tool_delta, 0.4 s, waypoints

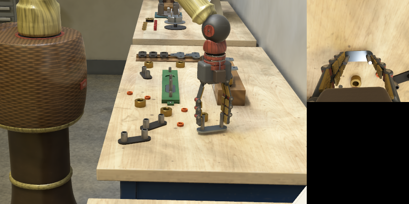R 188 575 1457, 1 100 0, -95 1 -32, 73. Base. Camera 623, 0 34 94, 100 -1 0

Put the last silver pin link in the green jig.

R427495420500500478491 B500501500
